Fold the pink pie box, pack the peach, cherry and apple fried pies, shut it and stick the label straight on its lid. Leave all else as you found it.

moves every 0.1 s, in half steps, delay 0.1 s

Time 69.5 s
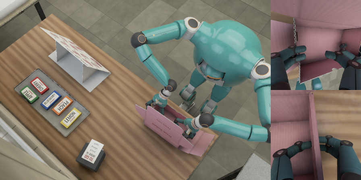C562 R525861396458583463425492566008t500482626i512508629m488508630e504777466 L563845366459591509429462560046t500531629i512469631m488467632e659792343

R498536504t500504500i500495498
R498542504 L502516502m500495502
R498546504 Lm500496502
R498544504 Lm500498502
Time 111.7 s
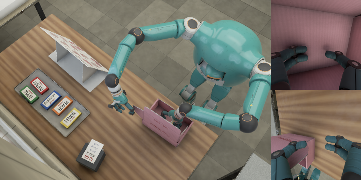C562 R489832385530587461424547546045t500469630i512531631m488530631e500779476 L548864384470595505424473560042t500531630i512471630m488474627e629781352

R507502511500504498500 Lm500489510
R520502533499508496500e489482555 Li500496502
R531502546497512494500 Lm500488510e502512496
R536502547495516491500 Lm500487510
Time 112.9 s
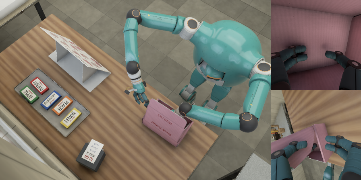C562 R514833397526575439457565563043t500471629i512531631m488530631e498773505 L548863384470595506425473560044t500532630i512469632m488472629e629780353

R540502453487530494500t500497501 Li500499500
R527500447486530496500 L502534500
R517502444489528495500e499500458 Li500500499m500484509
R505502440489528495500t500498500e496522455
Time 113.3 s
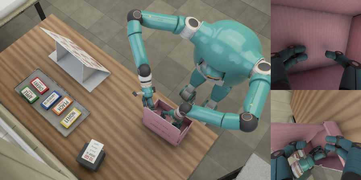C562 R522833387515568428475573563044t500469630i512531631m488530631e499769499 L548863384470595506425473560044t500532630i512468631m488472629e628780353

R494506437488528497500e494534453 Li500501500
R486508436488524497500e496540453 Li500502500e505520495
R485508446490520497500 Lm500483509
R488506470
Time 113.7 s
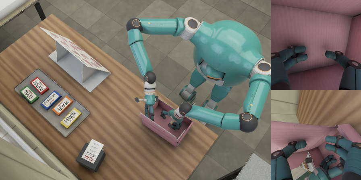C562 R522834374503561421489579561045t500468629i512531631m488530631e498775489 L548863384470595506425473560044t500532630i512469631m488472629e628780353

R496502503502498500500
R501498542510484503500
R500496568514474504500 Lm500482509
R493496572514470504500
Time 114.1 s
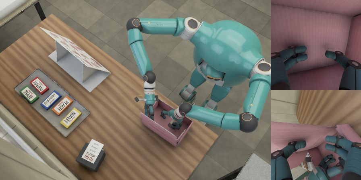C562 R522833378506563423485577562046t500468629i512531631m488530631e498775490 L548863384470595506425473560043t500532630i512470631m488472629e628780353

R486496565514472504500t500500501 L502532500
R471498557513472506500t500501501e500504552 L502518500
R459498551513468506500t500501500e496524546 L502498500
R461494552515466508500e497522540 L502476498m500483507
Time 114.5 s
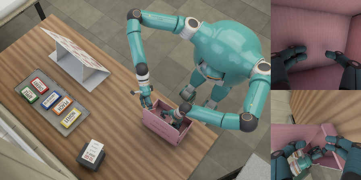C562 R517833392518571432468570564046t500468630i512531631m488530631e498770502 L547862384470595506425472560045t500532630i512470631m488470632e628780353

R485480557520466515500e501506524 L505444493
R504466561525464523500e507478521 L505412491m500493501
R516466564529464530500 L511402491m500509496
R522466565528466532500 L517402494498500500500m500513494
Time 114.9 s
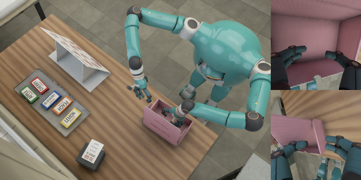C562 R515828405523583449443554562045t500468630i512531631m488530631e499771508 L549849383469595506425471559051t500531630i512470631m488456637e632774352

R522464565528466534500 L533412494494500497500m500512494
R519470557525470527500 L555432495489498495500
R512484530516484516500 L579448496483498492500e552446502
R503498508505496505500 L577468498483498492500e550454502
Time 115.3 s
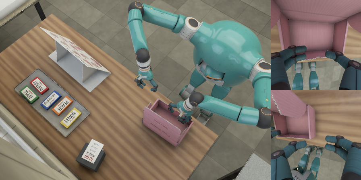C562 R519821418513594469420529553045t500468630i512531631m488530631e501765511 L558831382471596500424477560045t500532630i512470631m488469631e641763352

L544486499m500501500
hold
hold
hold
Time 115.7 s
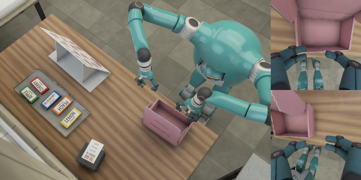C562 R519821419512595470420527553045t500468630i512531631m488530631e501764510 L567828382473596494423482561045t500532630i512470631m488470631e648757352

hold
R502502500
R502502500 L500500502
R502500502 L502500502
hold
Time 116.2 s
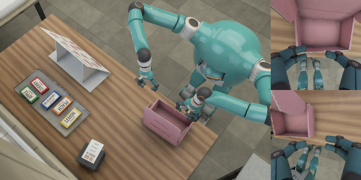C562 R519821419512595470420527553045t500468630i512531631m488530631e501764510 L567828382474596494423483561044t500532630i512470631m488470631e647757352

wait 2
Lt500500501i500499501m500499501
Lt500507508i500492508m500492508
Lt500521515i500476515m500476515
Lt500535515i500465515m500465515
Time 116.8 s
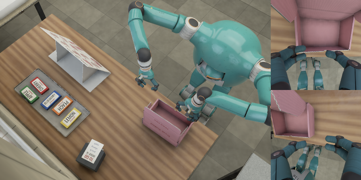C562 R519821419512595470420527553045t500468630i512531631m488530631e501764510 L567828382473596494423483561053t500535635i512465636m488465636e647757352

Lt500533508i500470508m500470508
Li500483502m500483502
Lt500511498i500490499m500490499
Lt500505499
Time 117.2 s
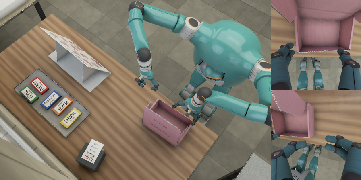C562 R519821419512595470420527553045t500468630i512531631m488530631e501764510 L567828382473596494423483561123t500571646i512431647m488431647e647757352

hold
Rt500500501i500500501m500500501
Rt500494507i500507507m500507507
Rt500481515i500522515m500522515
Rt500467515i500532515m500533515
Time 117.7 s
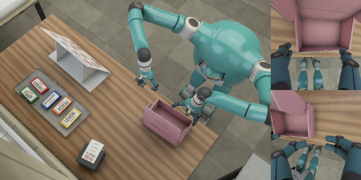C562 R519821419512595470420527553048t500467632i512532633m488532633e501764510 L567828382474596494423483561126t500575645i512426646m488426646e647757352

Rt500463508i500534508m500535508
hold
Ri500511499m500511499
Ri500504500
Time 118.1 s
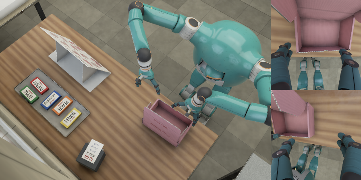C562 R519821419512595470420527553125t500428646i512570647m488571647e501764510 L567828382474596494423483561126t500575645i512426646m488426646e647757352

hold
R500498500 L500498500
R500482500e496508500 L500482500498500500500e501514492
R502462500498500502500e492510501 L500462500498500502500e501522488
R502446500e494498499 L500448500e503508490
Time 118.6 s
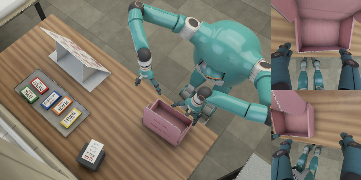C562 R519820419512595470420527553126t500425645i512574647m488574646e500765510 L567826382474596494423483561126t500575645i512426646m488426646e648758352

R500440500e500486498 L500440502498500502500e504494502
R500450502500500502500e502484498 L502450502e503492506
R500460502e506484499 L500460500e505488511
R500472500502500498500e508488497 L500472498e506492513
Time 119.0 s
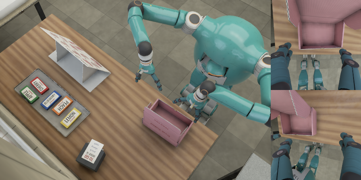C562 R519807419511594468419527553126t500425645i512574647m488574646e500763510 L567813382472596492423483562126t500575645i512426646m488426646e649758351

R500486498e511496493 L498486500502500498500e506498517
R498506498502500496500e505516493 L498506500504500497500e501516510
R498514500502500498500e499520494 L500512500e498520502
hold
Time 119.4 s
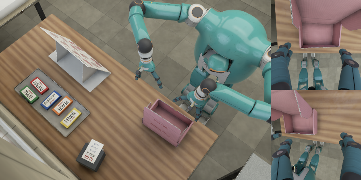C562 R519803419512594469420528553126t500425645i512574647m488574646e502762510 L567809382473596493423483561126t500575645i512426646m488426646e650757355

R500492498
hold
R499498506502504500500t500505500i500496500m500495500 L508498497t500496500i500505500m500505500
R483506538506524503500t500513500i500488500m500487500 L549494480502500498500t500488500i500513500m500513500
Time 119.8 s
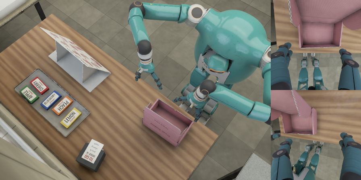C562 R519804419512595470420527553126t500425645i512574647m488574646e502764509 L567811382474596494423483561126t500575645i512426646m488426646e650759354

R467514572509546507500m500488500 L593488463504502497500t500488500m500512500
R463518590513556508500t500510500i500490499m500489500 L618484456506504497500t500490500i500511500m500511500
R463518590513558508500t500507500i500490499m500488500 L618486456507504495500t500493500i500511500m500511500
R461518588515558508500t500506500i500489500m500488500 L616488456505504495500t500494500i500512500m500512500
